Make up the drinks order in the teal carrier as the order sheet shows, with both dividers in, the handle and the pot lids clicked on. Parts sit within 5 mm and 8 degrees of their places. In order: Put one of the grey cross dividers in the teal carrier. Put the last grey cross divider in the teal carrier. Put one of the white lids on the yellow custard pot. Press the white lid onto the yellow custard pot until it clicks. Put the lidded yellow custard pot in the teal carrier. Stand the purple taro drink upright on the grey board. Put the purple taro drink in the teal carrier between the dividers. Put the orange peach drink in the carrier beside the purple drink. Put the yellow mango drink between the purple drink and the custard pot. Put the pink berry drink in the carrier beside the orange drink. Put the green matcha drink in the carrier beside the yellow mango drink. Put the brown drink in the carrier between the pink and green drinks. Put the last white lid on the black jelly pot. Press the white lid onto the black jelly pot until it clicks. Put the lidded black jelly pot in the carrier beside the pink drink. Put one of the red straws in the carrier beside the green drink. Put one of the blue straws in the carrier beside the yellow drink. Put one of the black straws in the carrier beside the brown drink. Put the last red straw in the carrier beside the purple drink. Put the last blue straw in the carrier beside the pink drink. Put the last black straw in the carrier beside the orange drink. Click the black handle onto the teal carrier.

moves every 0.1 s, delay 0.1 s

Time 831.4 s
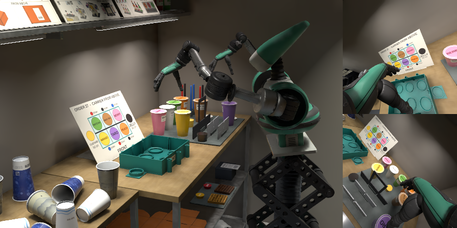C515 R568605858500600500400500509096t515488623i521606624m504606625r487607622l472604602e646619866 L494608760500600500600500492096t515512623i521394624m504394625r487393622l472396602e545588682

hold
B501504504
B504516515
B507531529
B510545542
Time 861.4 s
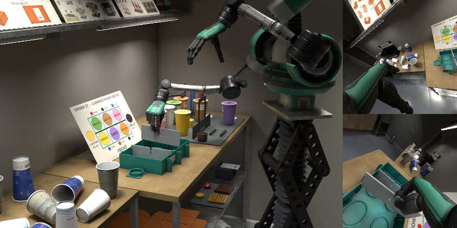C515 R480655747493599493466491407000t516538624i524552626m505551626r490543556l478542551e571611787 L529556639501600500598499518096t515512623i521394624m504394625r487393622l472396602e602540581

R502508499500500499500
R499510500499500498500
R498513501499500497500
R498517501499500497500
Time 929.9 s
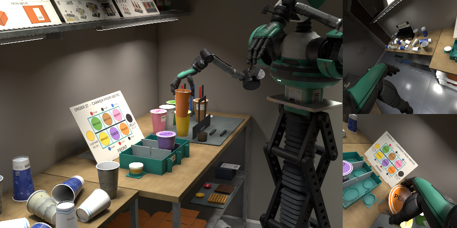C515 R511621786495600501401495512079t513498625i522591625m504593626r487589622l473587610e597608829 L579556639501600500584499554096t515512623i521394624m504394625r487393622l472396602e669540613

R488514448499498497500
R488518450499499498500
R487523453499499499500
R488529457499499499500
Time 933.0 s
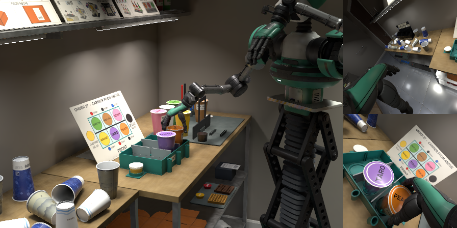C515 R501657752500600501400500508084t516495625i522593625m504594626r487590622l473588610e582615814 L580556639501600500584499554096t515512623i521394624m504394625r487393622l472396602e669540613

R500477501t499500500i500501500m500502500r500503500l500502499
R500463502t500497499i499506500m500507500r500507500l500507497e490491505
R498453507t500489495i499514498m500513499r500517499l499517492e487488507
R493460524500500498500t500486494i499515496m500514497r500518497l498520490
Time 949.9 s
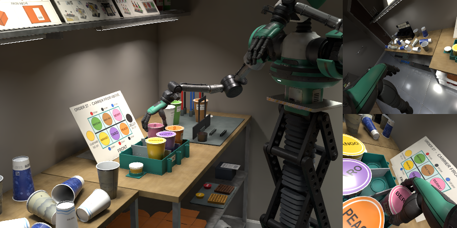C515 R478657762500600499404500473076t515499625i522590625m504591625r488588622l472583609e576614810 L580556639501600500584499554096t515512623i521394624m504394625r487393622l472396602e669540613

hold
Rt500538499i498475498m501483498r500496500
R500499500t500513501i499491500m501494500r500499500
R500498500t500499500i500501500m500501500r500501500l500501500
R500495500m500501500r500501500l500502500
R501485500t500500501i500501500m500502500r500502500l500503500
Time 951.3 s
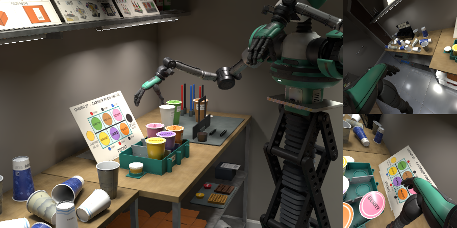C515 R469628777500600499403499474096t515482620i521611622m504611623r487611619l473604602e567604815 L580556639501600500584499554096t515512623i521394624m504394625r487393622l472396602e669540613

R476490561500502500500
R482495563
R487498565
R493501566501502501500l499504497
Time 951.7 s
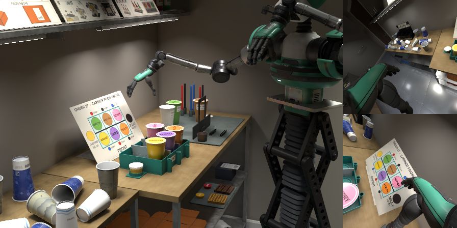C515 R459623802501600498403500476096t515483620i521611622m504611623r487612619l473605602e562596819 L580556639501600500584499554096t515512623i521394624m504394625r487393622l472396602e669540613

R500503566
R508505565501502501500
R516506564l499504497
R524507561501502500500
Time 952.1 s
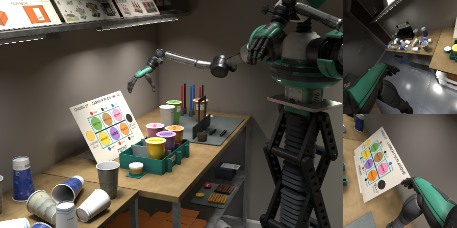C515 R459625833500600499402499478096t515483620i521611622m504611623r487612619l473605601e564589825 L579556639501600500584499554096t515512623i521394624m504394625r487393622l472396602e669540613

R530508558
R536509554l499504497
R540511550500501500500
R544513546
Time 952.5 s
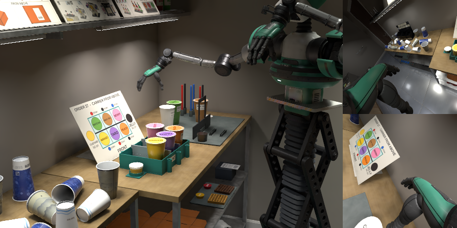C515 R470628854499600499402499479096t515483620i521611622m504611623r487612619l472606601e570590830 L580556639501600500584499554096t515512623i521394624m504394625r487393622l472396602e669540613

R547515543501502499500l499504497
R548518538
R545521533
R536523525
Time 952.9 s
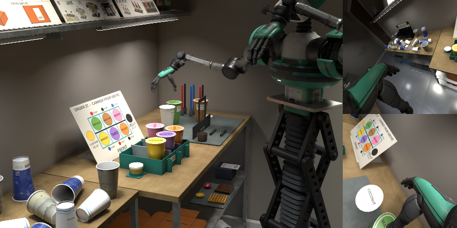C515 R489634873499600499402499482096t515483620i521611622m504611623r487612619l472607600e581595834 L580556639501600500584499554096t515512623i521394624m504394625r487393622l472396602e669540613

R526524516
R514524508500501499500
R505523503
R501515501
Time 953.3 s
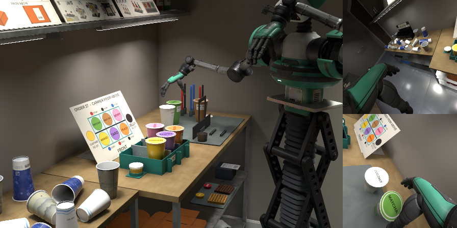C515 R501644880499600499402499482096t515483620i521611622m504611623r487612619l472608600e587599834 L580556639501600500584499554096t515512623i521394624m504394625r487393622l472396602e669540613

hold
R500501499
hold
hold
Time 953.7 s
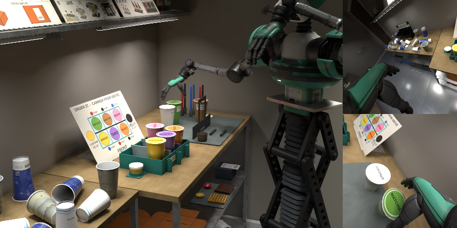C515 R501648880500600499402500482096t515483620i521611622m504611623r487612619l472608600e587600833 L580556639501600500584499554096t515512623i521394624m504394625r487393622l472396602e669540613

hold
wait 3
R500500501
hold
hold
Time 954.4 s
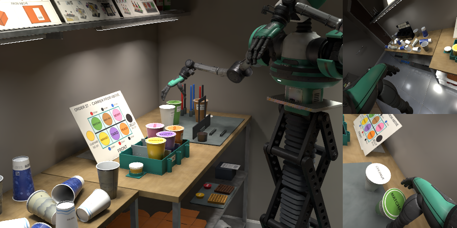C515 R501648881500600499402500482096t515483620i521611622m504611623r487612619l472608600e586600833 L580556639501600500584499554096t515512623i521394624m504394625r487393622l472396602e669540613

hold
R500509499501500500500t500503502i500493503m500494502r500493502l500493505
R501518498t500508505i500488504m500488503r500488502l500488507
R501522498t500510504i500488503m500488502r500489502
R500518500t500510502i500492501m500490500r500490501l500491504
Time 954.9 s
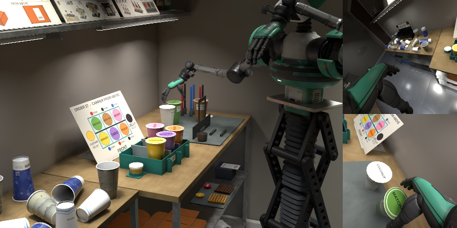C515 R502653880500600500402500482096t515487623i521602625m504603625r487602621l472598606e586601832 L580556639501600500584499554096t515512623i521394624m504394625r487393622l472396602e669540613

R500511500t500511501i500491500m500489500r500489500l501490503
Rt500502501i500500501m500488500r500488500l501496502
Rt500509502i500496501m500499500r500497500l500502499
Ri500494501
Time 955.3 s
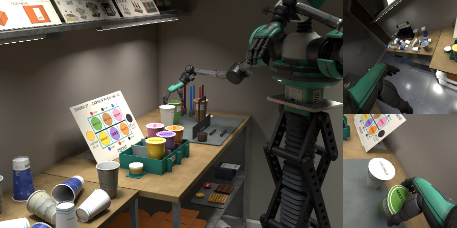C515 R502656880500600500402500482087t515493624i521597625m504593625r487590622l473589609e585601832 L580556639501600500584499554096t515512623i521394624m504394625r487393622l472396602e669540613

Rt500510502i500491500m501500500r500501500l500501500
Rt500511502m501497500
Rt500512502
Rt500512502i499494501m500496500
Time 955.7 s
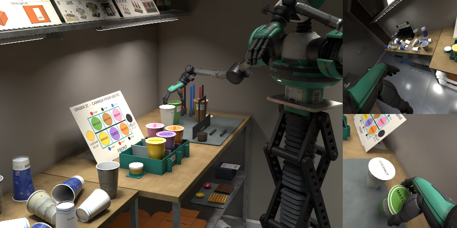C515 R502657880500600500402500482084t515495625i522594625m504594625r487590622l472592608e585601832 L580556639501600500584499554096t515512623i521394624m504394625r487393622l472396602e669540613

Rt500512502i499493501
Rt500513502i499491501m500495500
Rt500515502
hold
Rt500517502i499490501m500494500
hold
Rt501518502i499488501m500493500
Rt501519502
Rt501521502i499487501
R500500501
R500491500t500523502i499486501m501492500
R500478500t500524502i499485501m501491500r500499500
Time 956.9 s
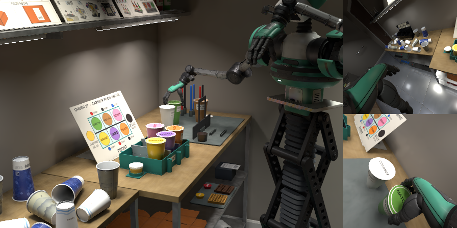C515 R502656880500600500402500482082t515497625i521594625m503594625r487590622l472592608e586601832 L580556639501600500584499554096t515512623i521394624m504394625r487393622l472396602e669540613

R499459499500500500500t500525502m501490500r501496500
R500443497t500526501i499483501
R502437494
R503439490t500528501i498482501m501489499r500496500
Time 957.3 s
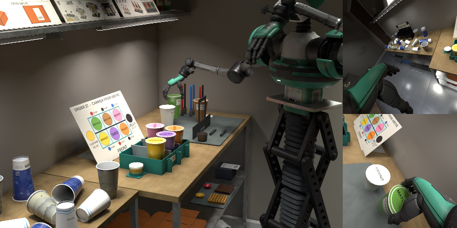C515 R501640880500600500402500482081t516498625i522593625m504594626r487590622l472592608e588599835 L579556639501600500584499554096t515512623i521394624m504394625r487393622l472396602e669540614

R503443483t500529501i498481501r500495500e506492507
R503448475499499500500
R505464462t500531501i499480501m501488499
R507481450499499501500t500533501i499479501
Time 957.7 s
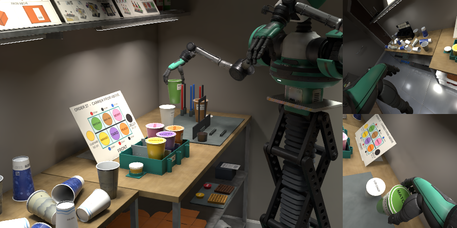C515 R502620874500600500402500482080t516498625i521593625m504594626r487590622l472592608e591597836 L579556639501600500584499554096t515512623i521394624m504394625r487393622l472396602e669540613

R507492442499499502500
R505495441499499502500t500536500m501487499
R504497441499499502500t500537499i498478500r501495500
R502497441498499503500
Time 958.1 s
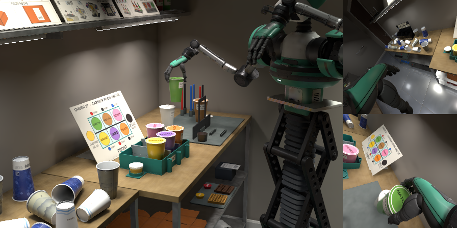C515 R505615852498600500402498481081t516498625i522593625m504593626r487589622l472592608e597606832 L579556639501600500584499554096t515512623i521394624m504394625r487393622l472396602e669540613

R499497441498499503500t500538499i498476500m501486499
R497497441498499503500t500539499r501494500
R496497442499499503500t500540498i498475500m501485498
R495497442499498503500t500542498
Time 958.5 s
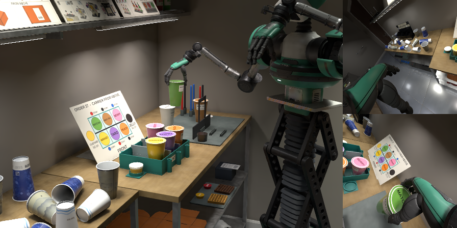C515 R504614824493600499402493480079t516499625i522593625m503593626r487589622l472592608e600613825 L579556639501600500584499554096t515512623i521394624m504394625r487393622l472396602e669540613

R493496442
R491497443499499501500t500544497i498473499m501484498
R489497444499499501500
R487497445t500546496i498472499
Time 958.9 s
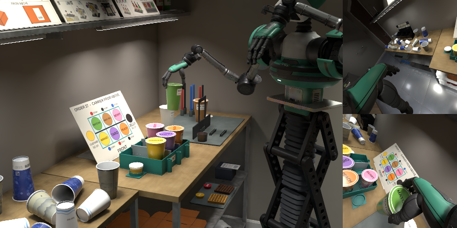C515 R500614800491600498403490479079t516499625i521593625m503593626r487589622l472592608e595614822 L579556639501600500584499554096t515512623i521394624m504394625r487393622l472396602e669540613

R484497445
R482497446500499500500t500548496i498471499m502483498r501493500
R481497447500499499500
R479498447500499498500
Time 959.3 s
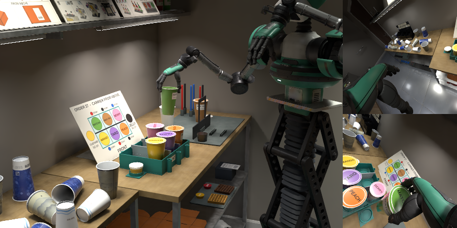C515 R494614780491600498403491478078t516500625i521593625m503593626r487589622l472592608e585612820 L579556639501600500584499554096t515512623i521394624m504394625r487393622l472396602e669540613

R477500448500499498500
R475501449500499498500
R474503450500499498500
R472505451500499498500
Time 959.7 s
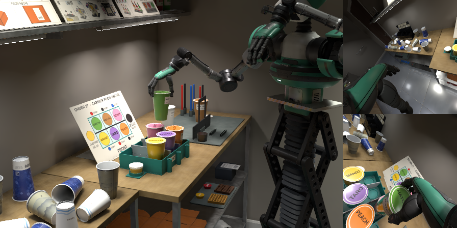C515 R483615755495600499403495476079t516499625i521593625m504593626r487589622l472592608e565606809 L579556639501600500584499554096t515512623i521394624m504394625r487393622l472396602e669540613

R471508452500499498500
R470511453500500498500
R469515455t499547496
R469520457499499499500
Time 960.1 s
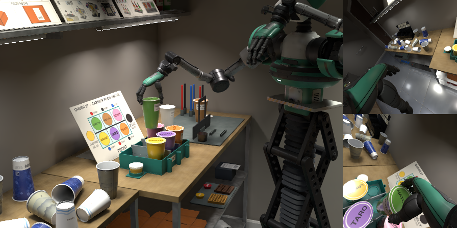C515 R471620736499600500403499475079t516499625i521593625m504593626r487589622l472592608e554603790 L579556639501600500584499554096t515512623i521394624m504394625r487393622l472396602e669540613

R472528461
R475535466
R481543474
R487545483
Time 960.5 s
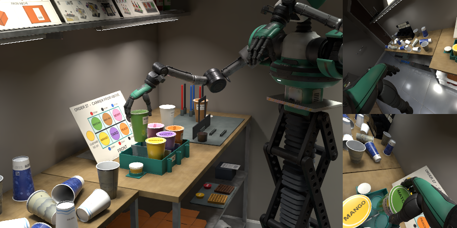C515 R460631722501600500403501474079t515499625i521593625m504593626r487589622l472592608e550601778 L579556639501600500584499554096t515512623i521394624m504394625r487393622l472396602e669540613

R494540491
R498529497
R501515499
R501505500
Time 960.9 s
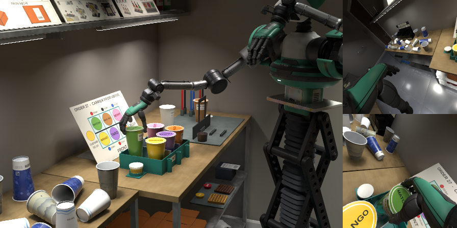C515 R457647717500600499403500474079t515499625i521593625m504593626r487589622l472592608e551601771 L579557639501600500584499554096t515512623i521394624m504394625r487393622l472396602e669540613

hold
hold
hold
hold
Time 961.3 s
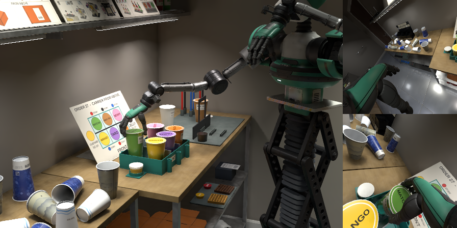C515 R457649717500600499403500474079t515499625i521593625m504593626r487589622l472592608e551601771 L579556639501600500584499554096t515512623i521394624m504394625r487393622l472396602e669540613

hold
R502497500
hold
hold
hold
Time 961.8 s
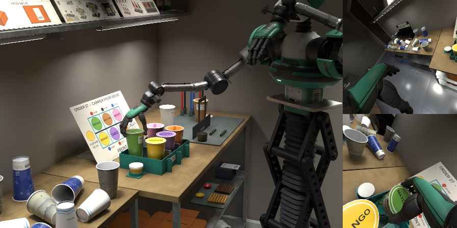C515 R457649717500600499403500474079t515499625i521593625m504593626r487589622l472592608e551601771 L579556639501600500584499554096t515512623i521394624m504394625r487393622l472396602e669540613

R501502501502500500500
R501507501503500501500
R501511500
R501510500
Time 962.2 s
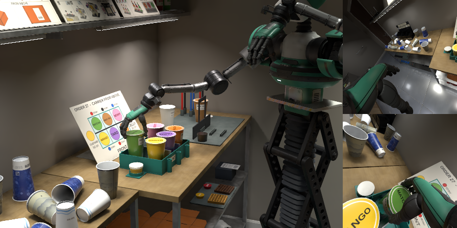C515 R457652717499600502403500474079t515499625i521593625m504593626r487589622l472592608e552602770 L579556639501600500584499554096t515512623i521394624m504394625r487393622l472396602e669540613

R501510500t501546496i498470499r502492500
R501508499
R501504499
R501500500
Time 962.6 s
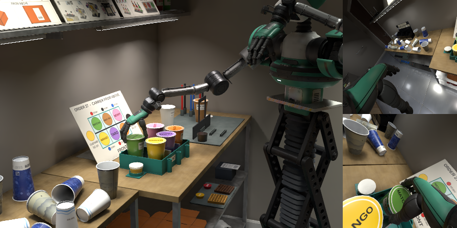C515 R457656717499600502403500474078t515500625i521593625m504593626r487589622l472592608e552602769 L579556639501600500584499554096t515512623i521394624m504394625r487393622l472396602e669540613

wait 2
Rt500535499i498477500m501487499r501494500
R500498500t500512501i499492501m501496500r500498500
R500497500t500499500i500501500m500501500r500501500
R500494500i500501500r500502500l500501499
R501485500t500500501i500501500m500502500r500502500l500502499
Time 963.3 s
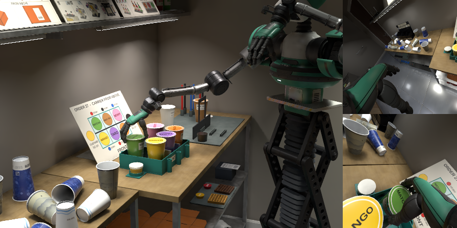C515 R457656717499600502403500474084t515496625i521595625m504595626r487590622l472592608e552602769 L579556639501600500584499554096t515512623i521394624m504394625r487393622l472396602e669540613

R500475502t500500501i500501501m500502500r500502500l500504499
R499465510t499498500i500506501m500508500r500507500l500507497
R498461522t500490496i500512497m500513498r500517499l499514493
R497470540500500499500t500487495i500513496m500513497r501518497l500510495
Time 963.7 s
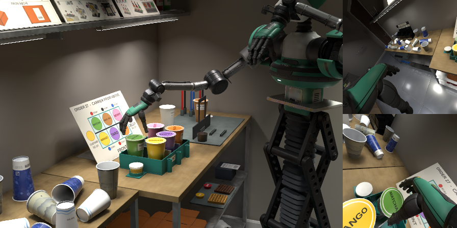C515 R457644719499600502403499474092t515494625i522600626m503601626r487597622l473596606e551601772 L580556639501600500584499554096t515512623i521394624m504394625r487393622l472396602e669540613

R496482556500500498500t500492496l500507496
R496492564501500497500t500496498l500505496
R497494565501499496500
R500496564501499496500l499503498
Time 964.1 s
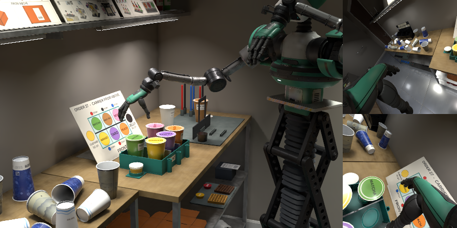C515 R455637742501600502403502474096t515483620i522611622m503611623r488612619l473606601e552601786 L580556639501600500584499554096t515512623i521394624m504394625r487393622l472396602e669540613

R501496563501500495500
R504497563501500495500
R506497564501500495500l499503498
R509498563501500494500e508489533
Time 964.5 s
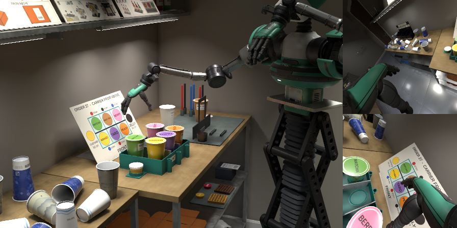C515 R456636769508600503404508473096t515483620i522611622m503611623r488612619l472606601e554599800 L580556639501600500584499554096t515512623i521394624m504394625r487393622l472396602e669540613

R511498563501501494500l500503498
R513498562501500495500l500502498
R516499561501500496500
R519499560501500496500
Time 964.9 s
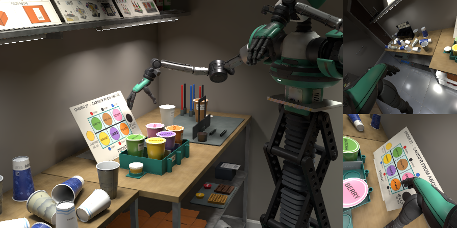C515 R462635799516599504405516474096t515483620i522611622m503611623r488612619l472607600e560594816 L579556639501600500584499554096t515512623i521394624m504394625r487393622l472396602e669540613

R522499559501500497500l499503498
R525499558
R528499557
R531499555500500500500l500500499
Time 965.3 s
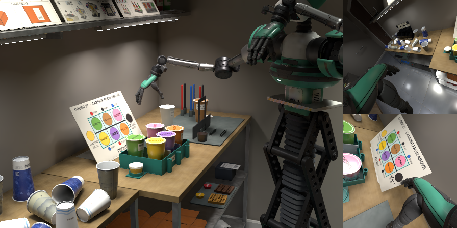C515 R473635823518598505405518474096t515483620i522611622m503611623r488612619l472610599e569593828 L580556639501600500584499554096t515512623i521394624m504394625r487393622l472396602e669540613

R533500554500500501500
R536501553500500503500l500501499
R538501552499500503500l499502499
R541502550499500504500
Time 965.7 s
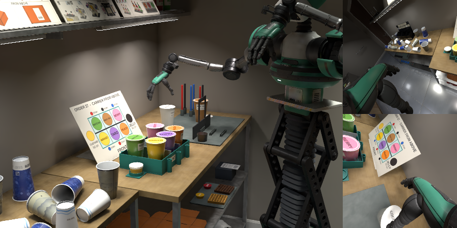C515 R485635843514599504405515474096t515483620i522611622m503611623r488612619l473607600e579596833 L580556639501600500584499554096t515512623i521394624m504394625r487393622l472396602e669540613

R543502548499500504500
R545503546499500504500l500501499
R547504544498500504500
R548505543498500504500l500501499
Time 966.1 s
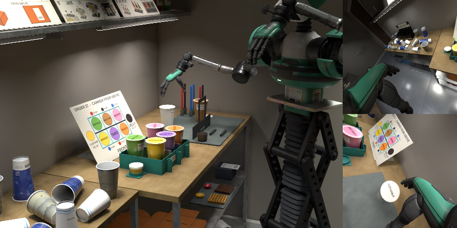C515 R503635863507600502404507474096t515483620i522611622m503611623r488612619l472608600e593601835 L580556639501600500584499554096t515512623i521394624m504394625r487393622l472396602e669540613

R550506542499500503500l500502499
R551507539499500503500
R551508537499500502500
R548509533
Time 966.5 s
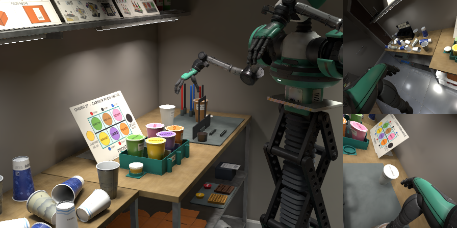C515 R527638882501600500404500473096t515483620i522611622m503611623r488612619l472609599e607603835 L580556639501600500584499554096t515512623i521394624m504394625r487393622l472396602e669540613

R543511528500500500500
R532513520
R522514514
R511515507
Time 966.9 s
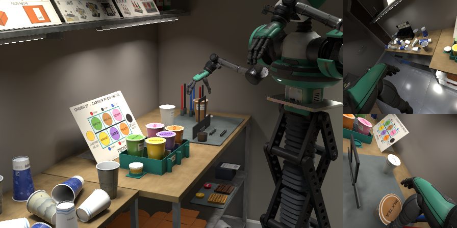C515 R540642891500600499404500473096t515483620i522611622m503611623r488612619l472609599e612603835 L580556639501600500584499554096t515512623i521394624m504394625r487393622l472396602e669540613

R505516503
R501512500
R500506499500501500500
hold
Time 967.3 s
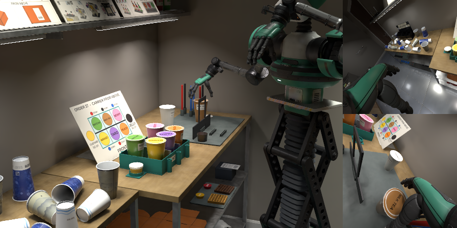C515 R542648892501600499404500473096t515483620i522611622m503611623r488612619l472609599e612604835 L580556639501600500584499554096t515512623i521394624m504394625r487393622l472396602e669540613

hold
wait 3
R499500500
hold
hold
